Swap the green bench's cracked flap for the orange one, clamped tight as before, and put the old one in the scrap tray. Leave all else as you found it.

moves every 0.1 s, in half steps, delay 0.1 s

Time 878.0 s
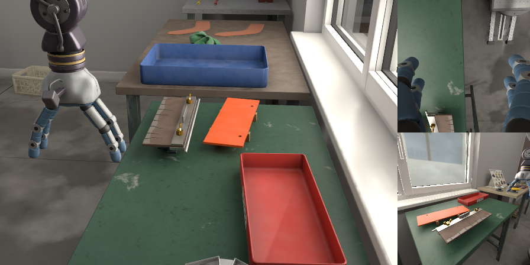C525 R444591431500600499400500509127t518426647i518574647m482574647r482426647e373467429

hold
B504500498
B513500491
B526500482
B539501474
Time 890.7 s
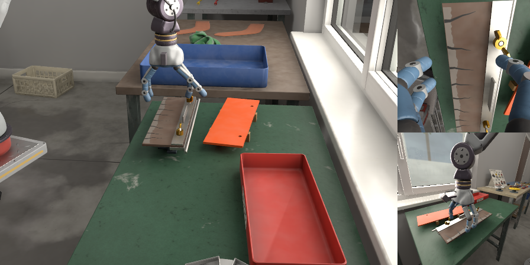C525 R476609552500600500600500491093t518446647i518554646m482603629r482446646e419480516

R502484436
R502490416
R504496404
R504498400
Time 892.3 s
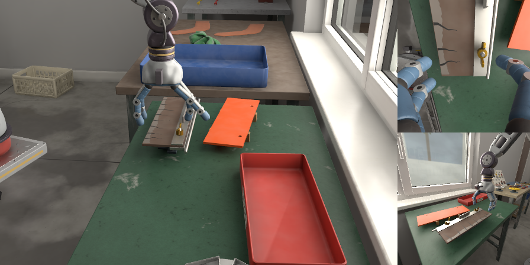C525 R477607503500600500600500491093t518446647i518554646m482603629r482446646e415473492

R500536500
R498530503
R490518525
R479506544
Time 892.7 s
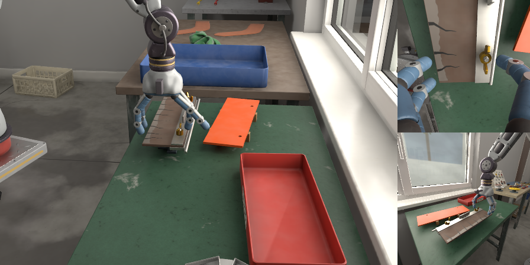C525 R477613503500600500600500491093t518446647i518554646m482603629r482446646e420476493

R460500532
R446500501
R452498468
R474498445
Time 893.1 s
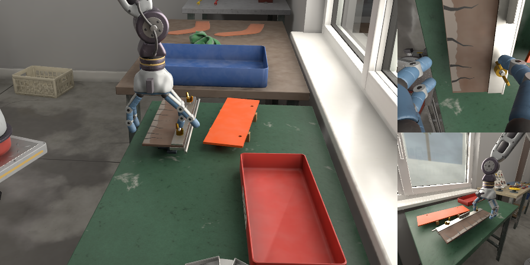C525 R470614508500600500600500491097t518446647i518558646m482603629r482446646e416474496

R510498442
R541500456
R559500490
R556500523
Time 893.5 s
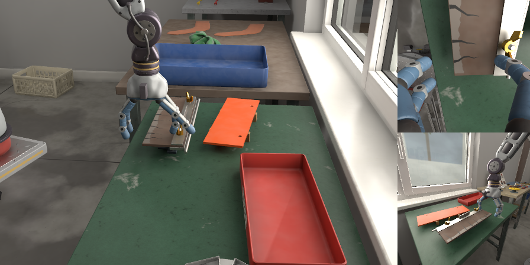C525 R470614498500600500600500492090t518446647i518552647m482603629r482446646e416474491

R532500550
R502500560
R466500547
R444500523
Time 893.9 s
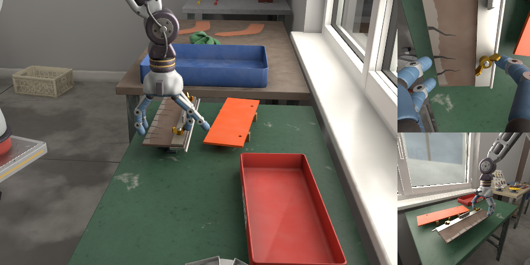C525 R477614506500600500600500491093t518446647i518555646m482603629r482446646e420476495

R443500486
R457500457
R491498443
R524500446
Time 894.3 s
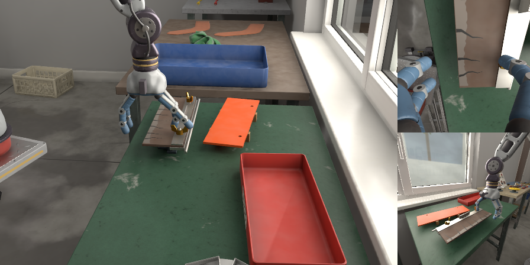C525 R467614505501600500600499491096t518446647i518558646m482603629r482446646e414473494

R550500471
R559500503
R546500536
R520500556
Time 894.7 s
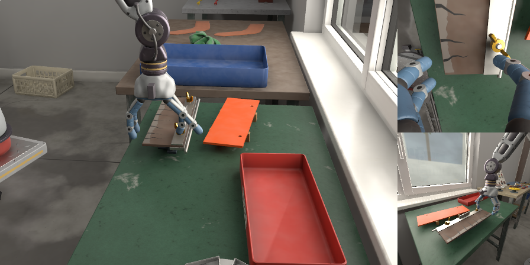C525 R475613499500600500600500491089t518446647i518551647m482603629r482446646e419475491

R484500556
R455500541
R442500506
R447500474
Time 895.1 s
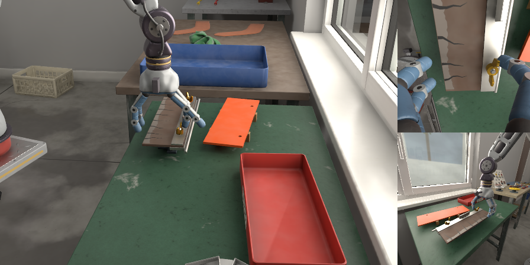C525 R473613509500600500600500491096t518446647i518557646m482603629r482446646e418475496

R472498448
R504498440
R537500455
R559500483
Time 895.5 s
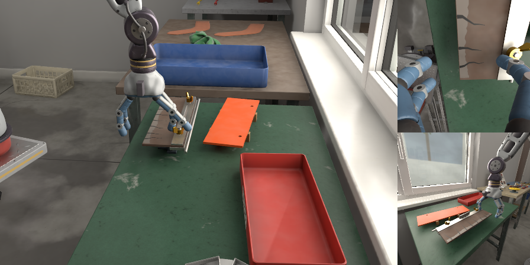C525 R467613500500600500600500492092t518446647i518554646m482603629r482446646e414473492

R557500518
R537500547
R503500558
R471500554
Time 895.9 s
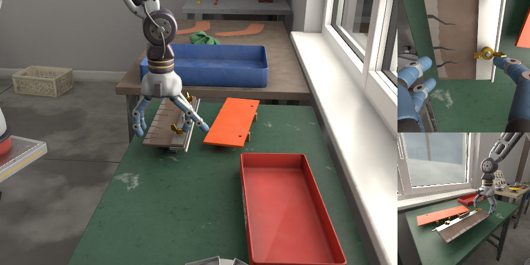C525 R477613502500600500600500491090t518446647i518551647m482603629r482446646e420476493

R448500525
R441500492
R458498460
R484500442
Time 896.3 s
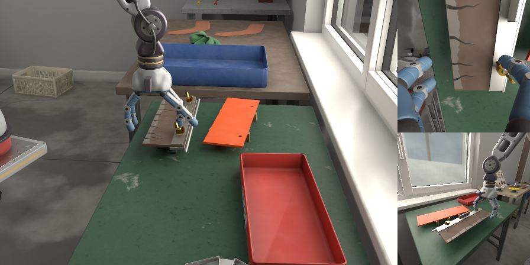C525 R469613508500600500600499491097t518446647i518558646m482603629r482446646e415474495

R519500446
R548500464
R558500500
R552500530
